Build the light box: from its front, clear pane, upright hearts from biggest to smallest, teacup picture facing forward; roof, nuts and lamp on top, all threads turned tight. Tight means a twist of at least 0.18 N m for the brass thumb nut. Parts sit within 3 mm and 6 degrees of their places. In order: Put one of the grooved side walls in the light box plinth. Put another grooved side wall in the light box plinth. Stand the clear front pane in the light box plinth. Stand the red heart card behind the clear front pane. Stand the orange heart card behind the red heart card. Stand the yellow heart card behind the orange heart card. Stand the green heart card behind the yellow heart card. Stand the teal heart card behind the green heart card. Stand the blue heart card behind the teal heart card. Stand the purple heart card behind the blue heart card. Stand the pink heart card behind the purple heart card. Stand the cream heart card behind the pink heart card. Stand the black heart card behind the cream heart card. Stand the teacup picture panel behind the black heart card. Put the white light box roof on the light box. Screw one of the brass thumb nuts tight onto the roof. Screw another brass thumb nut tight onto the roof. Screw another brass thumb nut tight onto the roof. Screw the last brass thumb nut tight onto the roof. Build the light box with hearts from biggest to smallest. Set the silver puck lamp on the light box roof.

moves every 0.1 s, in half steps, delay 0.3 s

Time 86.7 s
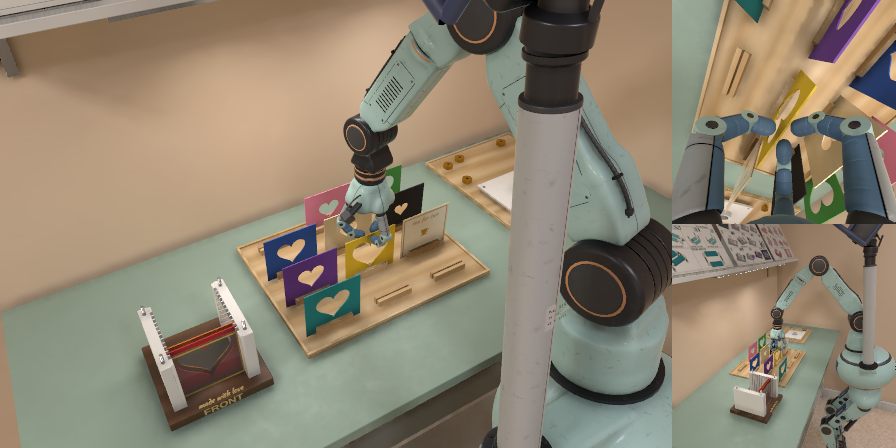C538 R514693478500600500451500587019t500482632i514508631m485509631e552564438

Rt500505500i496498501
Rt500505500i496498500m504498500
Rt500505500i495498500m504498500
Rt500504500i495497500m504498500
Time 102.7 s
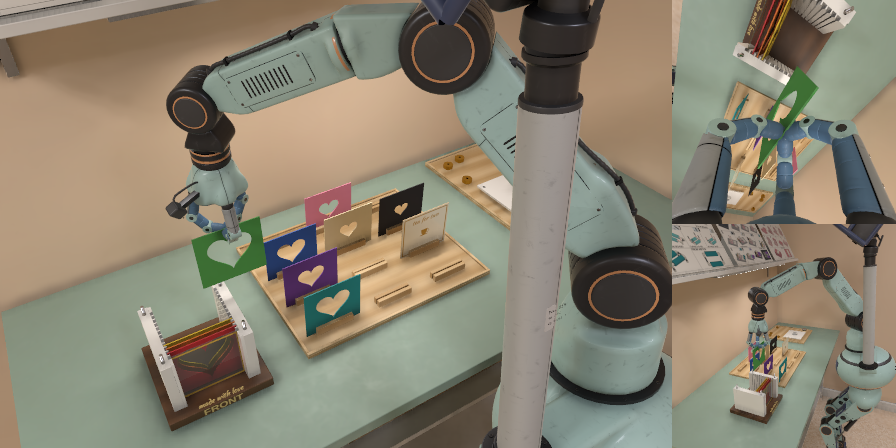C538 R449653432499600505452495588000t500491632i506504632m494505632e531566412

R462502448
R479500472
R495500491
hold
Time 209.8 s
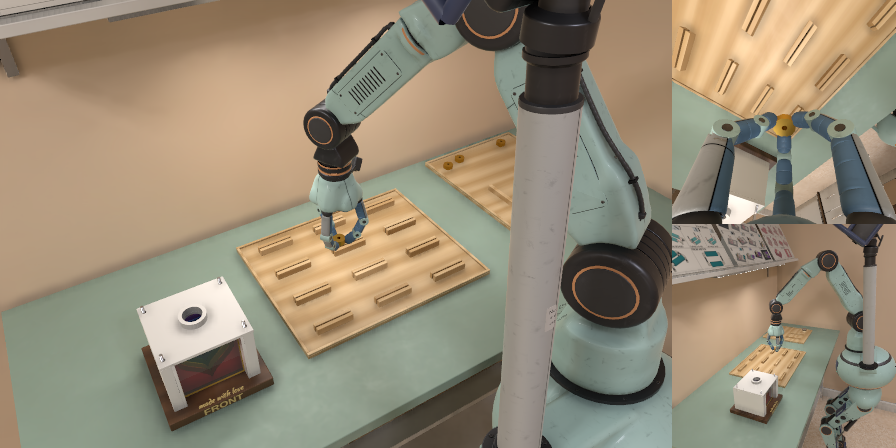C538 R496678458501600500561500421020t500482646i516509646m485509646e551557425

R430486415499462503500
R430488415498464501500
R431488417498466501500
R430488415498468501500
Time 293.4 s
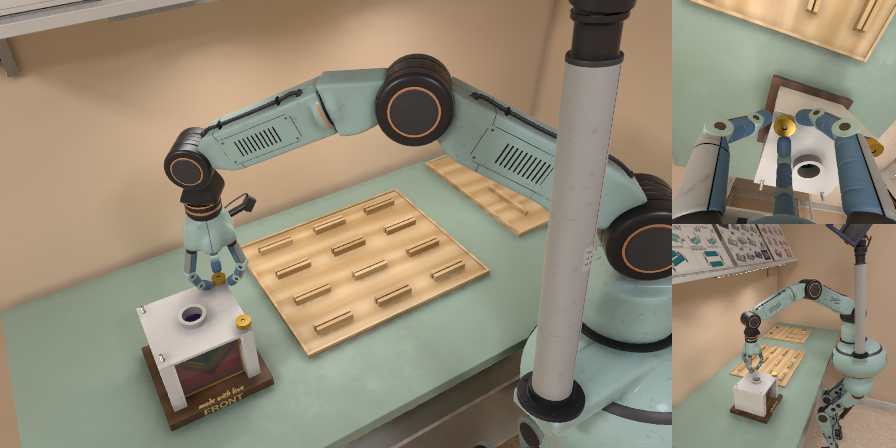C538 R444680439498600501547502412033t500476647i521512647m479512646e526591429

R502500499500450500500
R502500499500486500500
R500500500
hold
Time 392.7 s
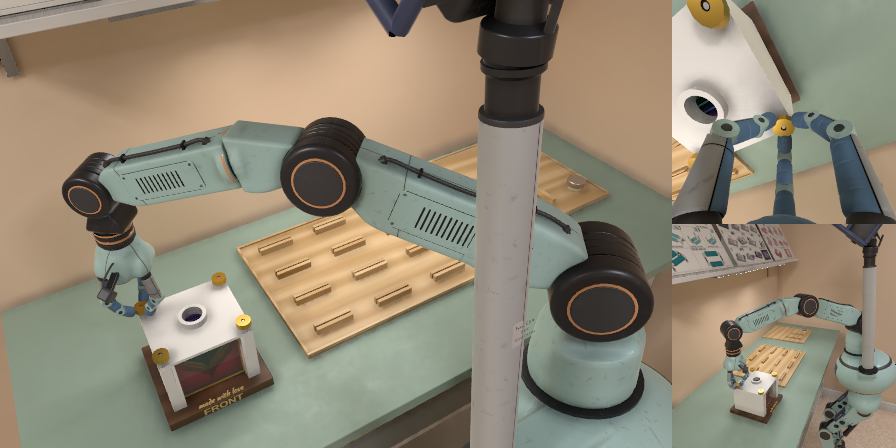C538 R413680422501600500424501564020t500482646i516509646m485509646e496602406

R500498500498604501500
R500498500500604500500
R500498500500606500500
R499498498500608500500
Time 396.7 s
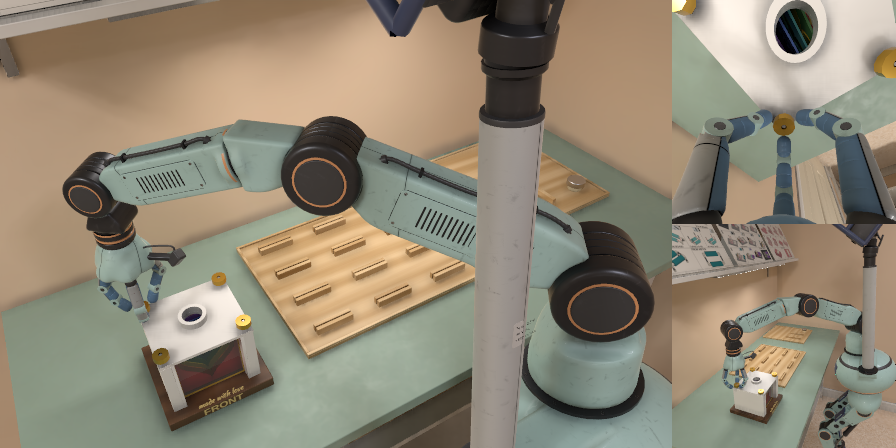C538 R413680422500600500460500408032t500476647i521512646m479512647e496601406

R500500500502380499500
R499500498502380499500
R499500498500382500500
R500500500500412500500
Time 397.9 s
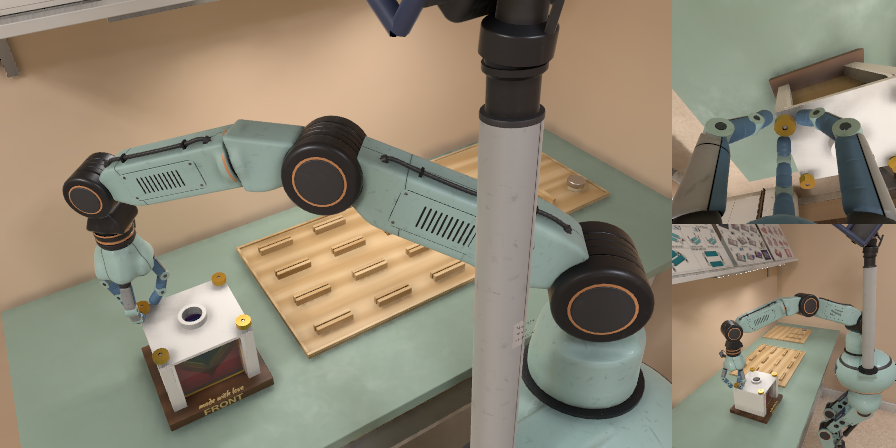C538 R413680422500600500594500466029t500478647i520511646m481511647e497601406

R500500500500516500500t500501500i499500500m502499499
R500502500500530500500t500509495i489494494m512493493
R500502500500558500500t500517490i478488486m522487485
R501500502500586500500t500522487i473485481m527484480
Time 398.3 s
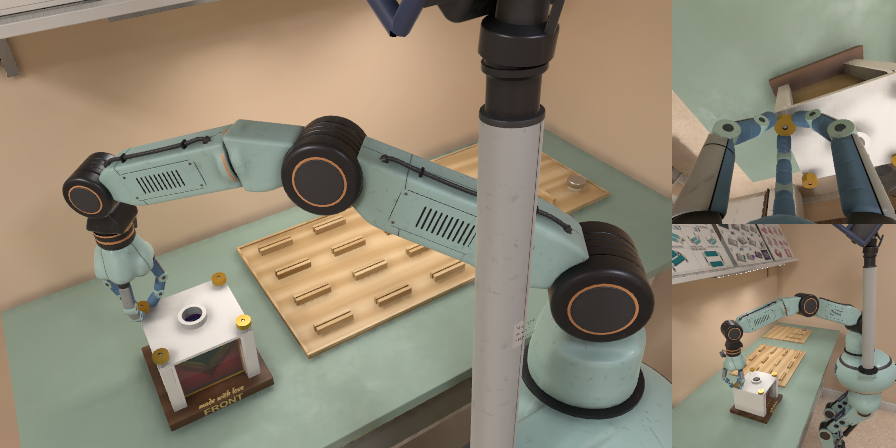C538 R413680422500600500592500461022t500482647i517510647m484509648e497601406

R503500501500598500500m526485481
R502498499500600500500m526485482
R502498499500600500500t500520489i474486483m526486482
R502498499500600500500
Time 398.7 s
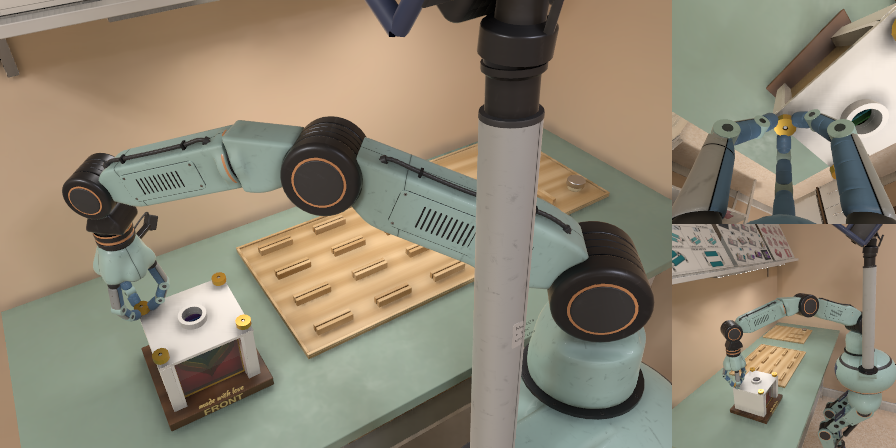C538 R413680422500600500555500417018t500484646i516509645m486508646e496601406

R502498499500600500500
R499498498498600501500
R499498498498600501500
R499498498500600500500
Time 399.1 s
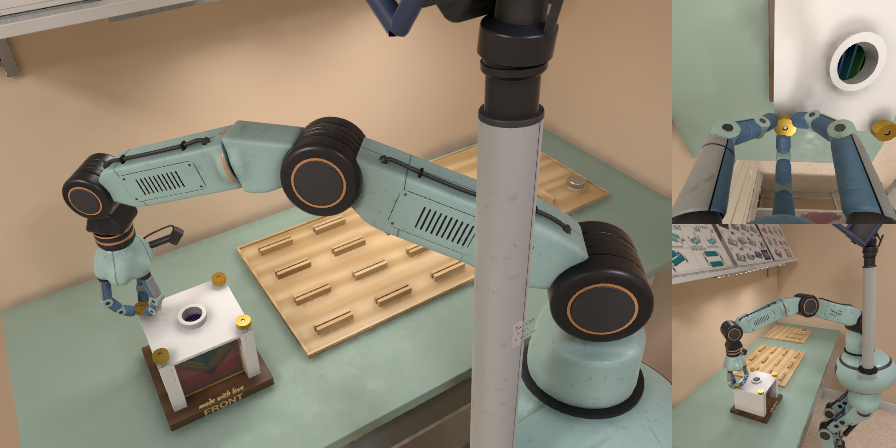C538 R413680423500600501484501401018t500484646i516509645m486507646e496602406

R499498498500602500500
R499498498501600502500
R499498498501600502500
R499498498500600500500i474485483m526488483
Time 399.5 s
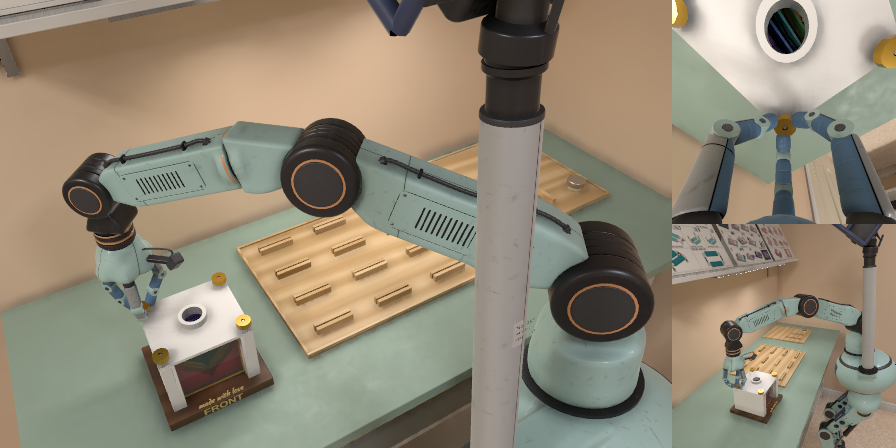C538 R413680423501600500427501431018t500484646i516509645m486507646e496602406

R497498499498598501500
R497498499498598501500
R497498499501600502500
R497498499501594502500
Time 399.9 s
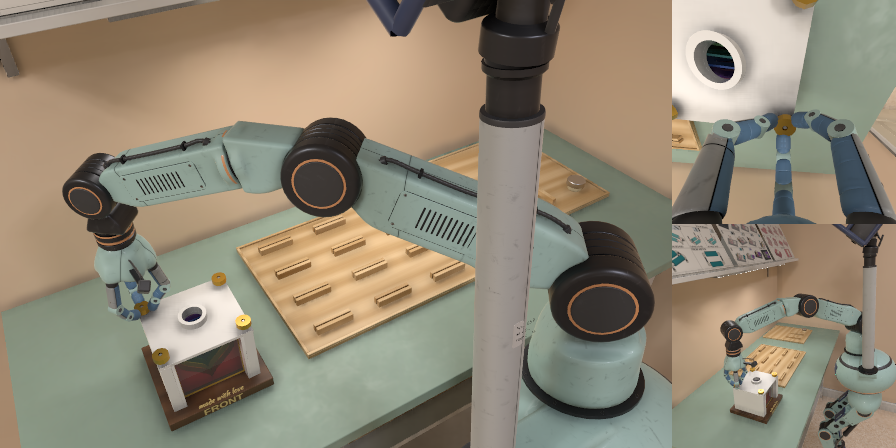C538 R413680423501600500400501500018t500484646i516509645m486508646e496602406

R498498501501578502500
R498498501500558500500
R498498501500552500500
R498498501501548502500
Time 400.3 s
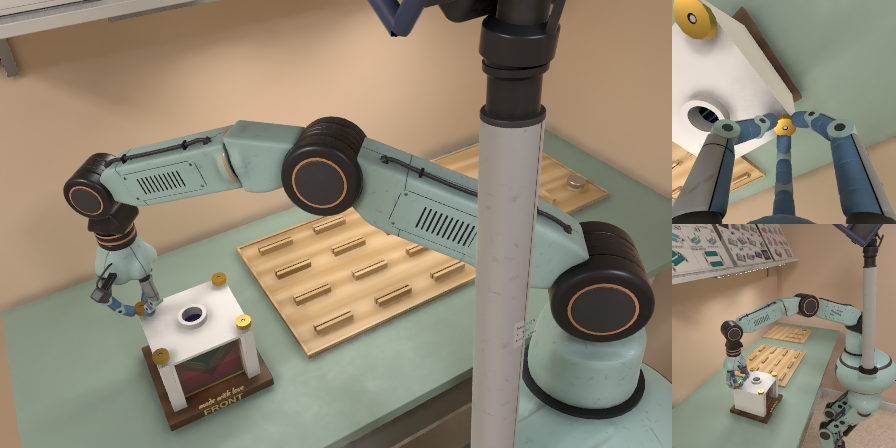C538 R413680423501600500427500569018t500484646i517508646m487508646e496601407

R498498501501548502500i472488482m524485483
R496498501500550500500
R498498501500550500500i470491482m521482484
R501498502501548502500i470493483m521480483
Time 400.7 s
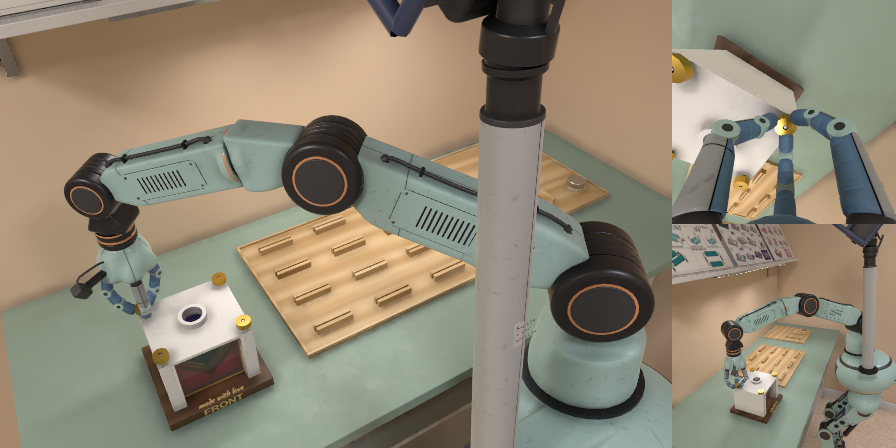C538 R414680422501600500458500591018t500484646i518506646m489511646e497601407

R501496502501550502500
R499496503500550500500t501520489i469496483m519477483
R499496503500550500500
R501496502500546500500t501520489i468498483m518475483
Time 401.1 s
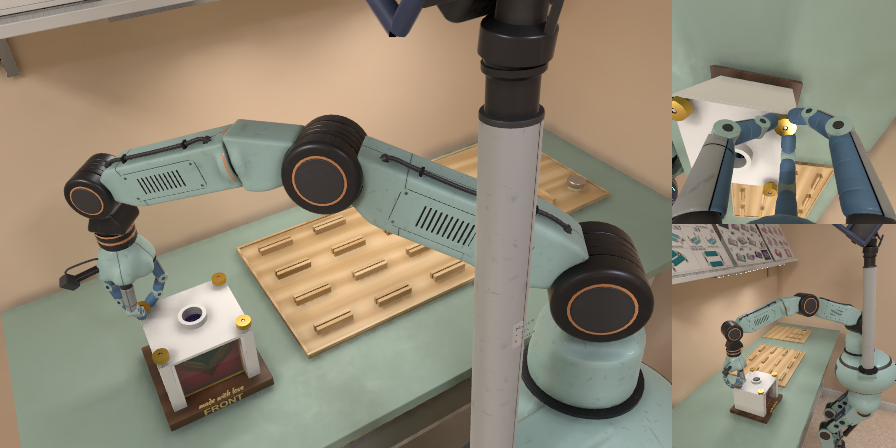C538 R413680422500600500489500599018t500484646i518503645m490513645e497601407

R501496502500534500500t501520489i468499483
R501496502501524502500t501520489i467500483m517474483
R501496502501518502500
R500500500500496500500t501520488i467502482m517472482
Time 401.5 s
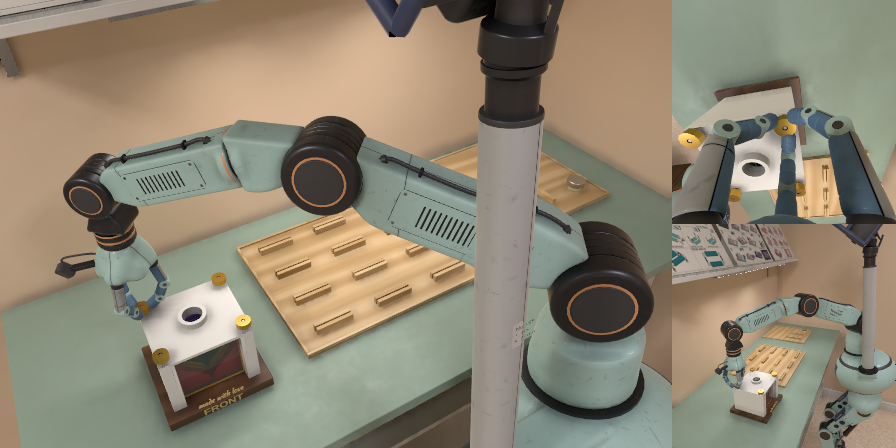C538 R413680422501600499523500597018t500484646i518502645m489513645e497601407

hold
Rt501520489i466503483m516471482
Rt501520489i466503482m517470481
Rt501520489m517470481
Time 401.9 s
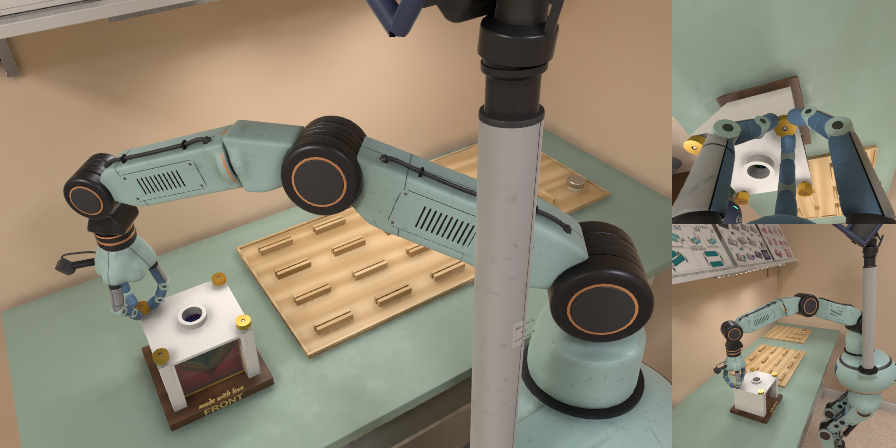C538 R413680422500600499526501597018t500484645i517503645m488512646e496601407

Rt501515492i473500487m516477486
R503498501t500505498i492499497m506493497
Rt500499500i501500500m500501500
R503496501t500497500i503502500m498502500
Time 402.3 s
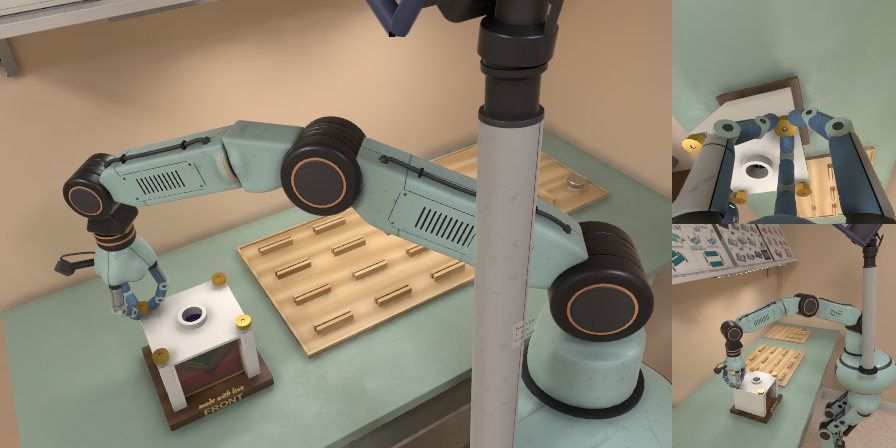C538 R413680422500600499526500597018t500484645i517504645m487512646e496602406

R502492499t500496500i503503500m495502500
R501474497500500500500t500492500i505507500m490502500
R504454492500494500500i505508500m491500500
R513450476500476500500i502507501
R525458457500452500500i500504501
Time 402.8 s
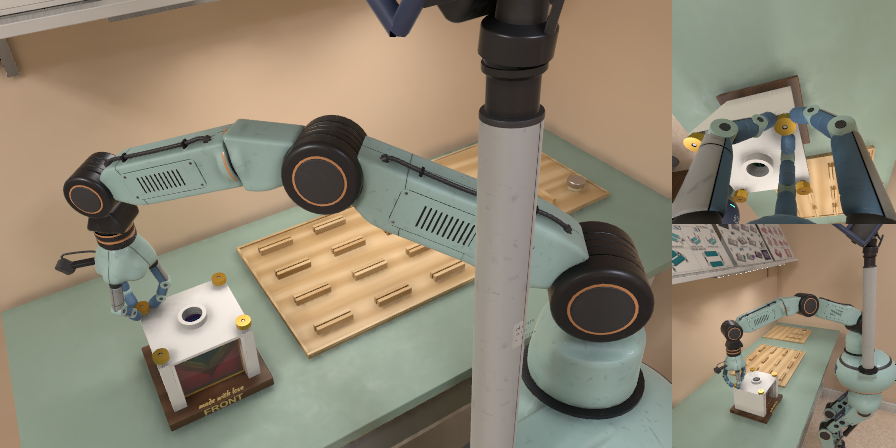C538 R413679422500600499527500596024t500481646i521505646m486514646e497601407

R532470441500426500500
R536488436500410500500i499500500m500499500
R536506431500402500500i499500500
R536520431500402500500
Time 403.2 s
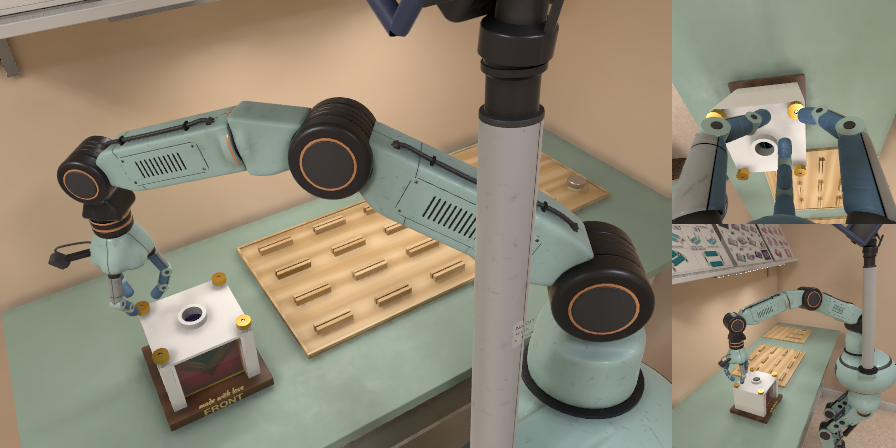C538 R416670417500600500508500600037t500474646i524513646m478514646e500592404

R533526441500422500500
R525526452500446500500
R514516474500472500500
hold
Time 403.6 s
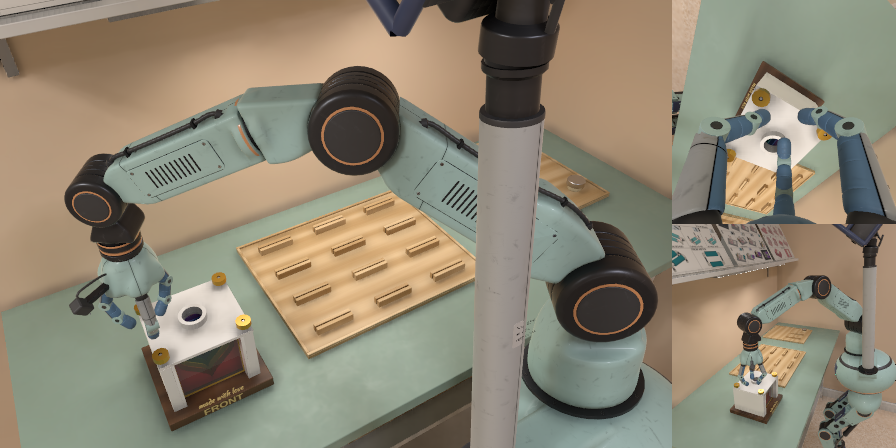C538 R424670403500600500442500581037t500474646i523513646m477513646e506581398

hold
hold
hold
hold
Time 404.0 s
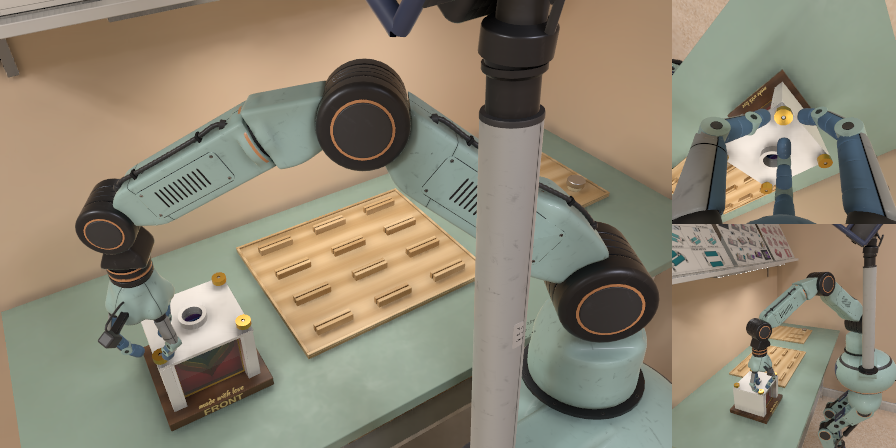C538 R427674396499600500423499564037t500474646i523513646m477513646e508578396

hold
R502512499
R504526499
R502530499
R500524500
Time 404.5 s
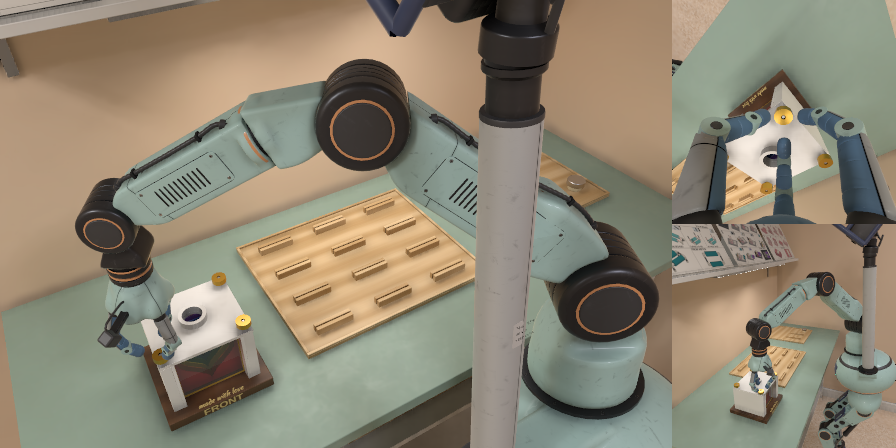C538 R428675396500600500423500564037t500474646i523513646m477513646e507578396

R500514500
hold
hold
hold
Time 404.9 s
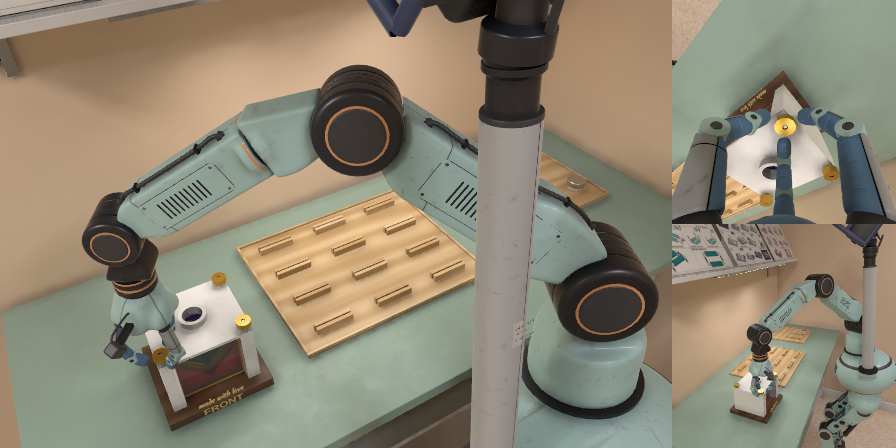C538 R428680396500600500423500564037t500474646i523513646m477513646e506580396

R499500498t500504500i496498500m503498500
hold
R500500500500502500500i496498500m503498500
R500500500500506500500t500504500i496498500m503498500
R500500500500512500500i496498500m503498500
R500500500500518500500t500504500i496498500m503498500
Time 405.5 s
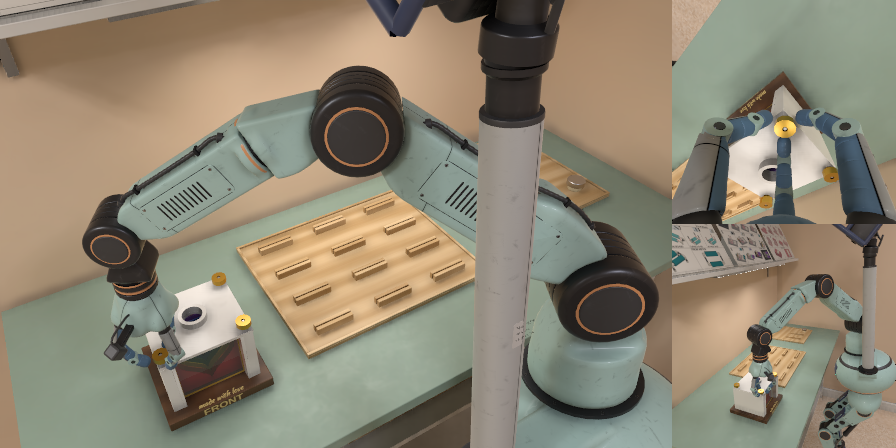C538 R428680396500600500423500564030t500477646i520511646m480512646e506580396

R500500500500528500500t500504500i496497500m504498500
R500500500500542500500i500500499m500500501
R500500500500548500500t500499500i498500499
R500502500500550500500t500507497i487495494m510494495
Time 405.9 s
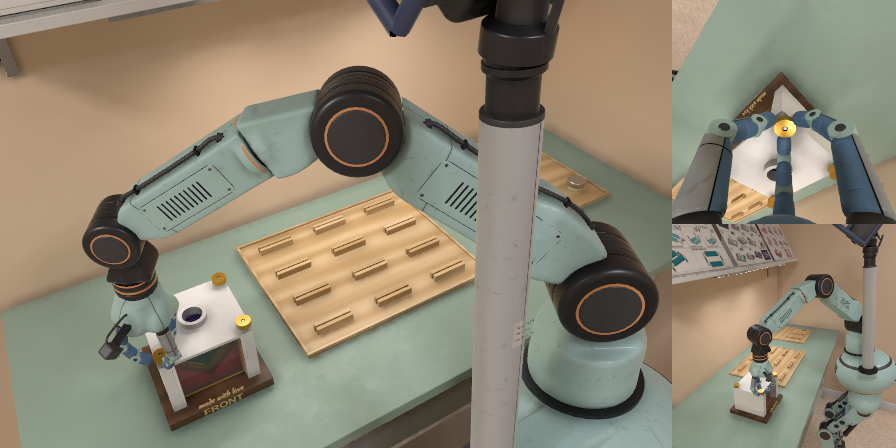C538 R428680396500600500431500572024t500481646i517510647m482510646e506580396

R498500501500550500500t500515493i478489488m520488488
R500500500500548500500t500512494i482491490m517490490
R501500502500550500500t500512494i480492490m517489490
R500498500500552500500t500514493i477493488m518486488
